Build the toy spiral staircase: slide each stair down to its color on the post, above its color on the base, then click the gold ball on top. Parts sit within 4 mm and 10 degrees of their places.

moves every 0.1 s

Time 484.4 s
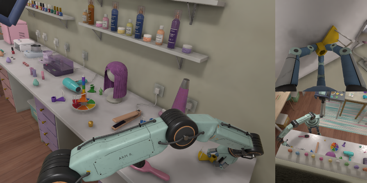C527 R621665404491586550484449585027t500479646i519510647m481511646e545588357

R495473501506505501500
R491468503508510501500
R487465505507514501500
R483463506505517501500
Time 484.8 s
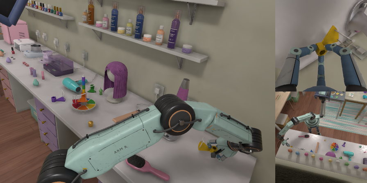C527 R617651406499581559499441581027t500479646i519510646m481511646e539574356

R481463506503518500500
R481464506502518500500
R482464507502518500500
R482464507502518500500
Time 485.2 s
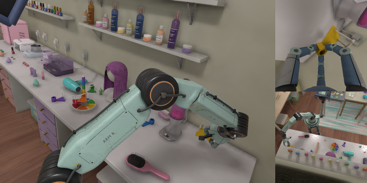C527 R609635409516578560520438576027t500479646i519510646m481511646e522554357

R481464507502518500500
R481464507502518500500
R481464507501518500500i489496495m509495496
R481464506501518500500
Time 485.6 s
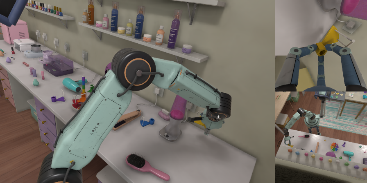C527 R602619411533576556540436565027t500479646i518510646m481510646e504542358

R480464506501518500500
R480465506501518499500
R479464505501518499500
R478464504501518500500
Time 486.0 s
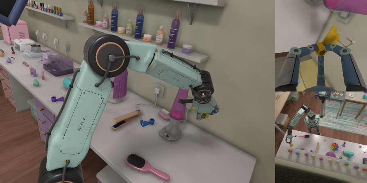C527 R593603413548575546555434551027t500479646i518511646m481510646e486534356

R477463503501518501500
R476464501501519501500
R474466502500519501500
R473469503500519502500
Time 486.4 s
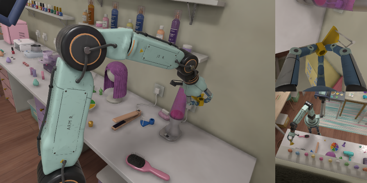C527 R582588414558575532567434534027t500479646i518511646m481510646e472530352

R474472505500519502500
R476474507500519501500m510497496
R477477510500519500500
R477480511500519501500
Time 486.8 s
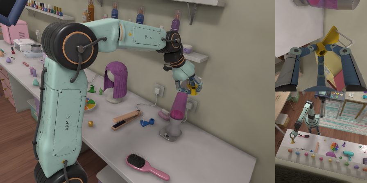C527 R572577416564575515574434513027t500479646i518511646m481511646e467529349

R477481513500519501500
R478482514500519501500
R479483514500518501500
R479484514499516501500
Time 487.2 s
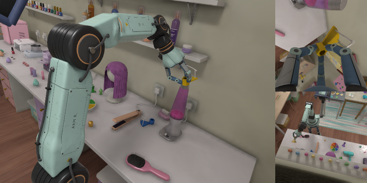C527 R562569422565576498575435493027t500479646i518511646m481511646e469530353

R483487512499511501500
R487491509500507502500
R493495504
hold
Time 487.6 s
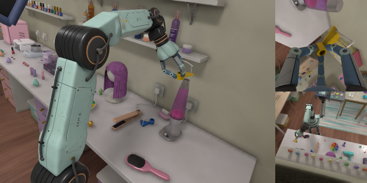C527 R557565424563577491576436486027t500479646i518511646m481511646e472531357

R500500500500500500500
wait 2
B500501500
B500503499
B500504498
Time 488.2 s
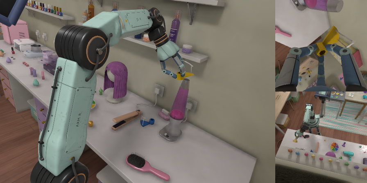C527 R557565424563577491576436486027t500479646i518511646m481511646e472531357

B501506497
B501508497
B501509496
B501511496
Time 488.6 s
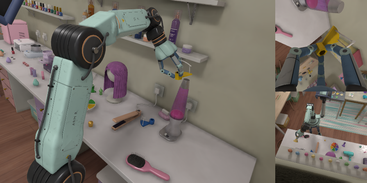C527 R555565425563577491575436485027t500479646i518511646m481511646e469531358

R500500500 B501513495
B501515494
B501516493
B501517493
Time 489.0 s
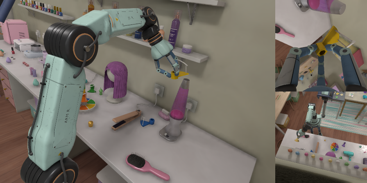C527 R550565425563577490575436484027t500479646i518511646m481511646e463531360

B502519492
B502521492
B502522491
B502523490
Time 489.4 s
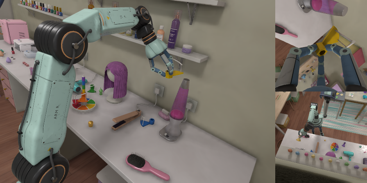C527 R544565426563577488575436482027t500479646i518511646m481511646e455531363

B502525489
B502527489
B502528489
B503529489
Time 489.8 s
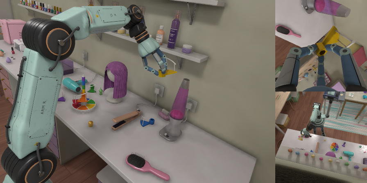C527 R536565427562577486574436479027t500479646i518511646m481511646e445531368

B503530488
R500500500500501500500 B503531487
R499500500 B503532486
B503533486
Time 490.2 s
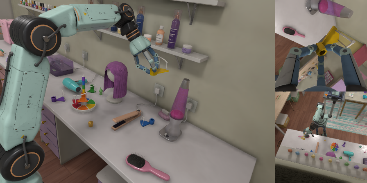C527 R527565429562577483573436476027t500479646i518511646m481511646e434531373

B503535486
B503535486
B503536485
B503537485
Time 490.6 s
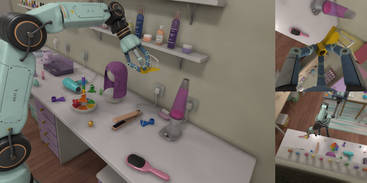C527 R516565431561577481572436473027t500479646i518511646m481511646e421531380

B504538485
B504538485
B504539484
B503540483
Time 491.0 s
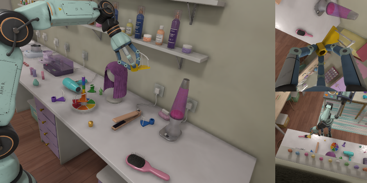C527 R505565435560577478571436469027t500479646i518511646m481511646e408531388

B503540483
B504540484
B504540484
B504541483
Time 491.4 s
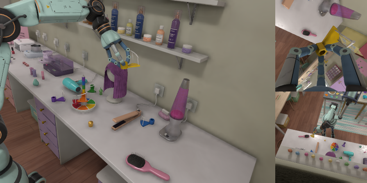C527 R493565439559577475569436466027t500479646i518511646m481511646e393531397

B504541483
B504541483
B504541483
B504541483
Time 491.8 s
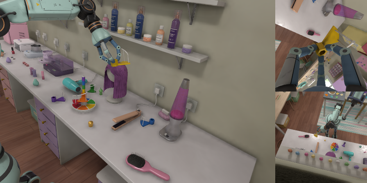C527 R481565444557577472567436462027t500479646i518511646m481511646e380531406

B504541484
B503540484
B503540483
B504540483
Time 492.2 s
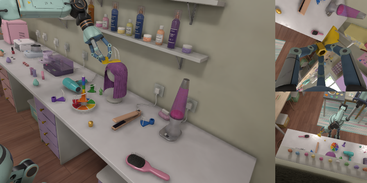C527 R470565449556577469565436459027t500479646i518511646m481511646e366531417

B504540484
B504539484
B504538484
B503538485
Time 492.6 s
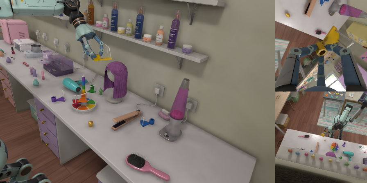C527 R459565454554577466563436456027t500479646i518511646m481511646e354531428

B503538485
B503536485
B503535485
B503534486
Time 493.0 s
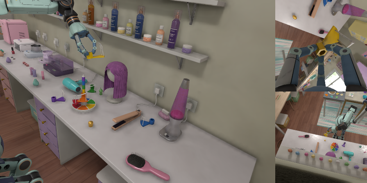C527 R449565460553577464561436453027t500479646i518511646m481511646e343531438

B503534486
B503533487
B503532487
Rt500507497m510497497 B503531487
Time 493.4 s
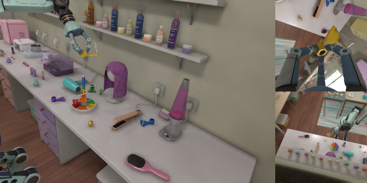C527 R441565466551577462559436451027t500479646i518511646m481511646e334531448

B503529488
B503528489
B502527489
B502526489
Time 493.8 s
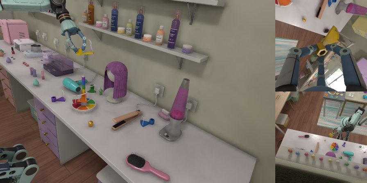C527 R434565471550577460557436449027t500479646i518511646m481511647e326531457

B502524490
B502523491
B502521491
R500500500 B502520492
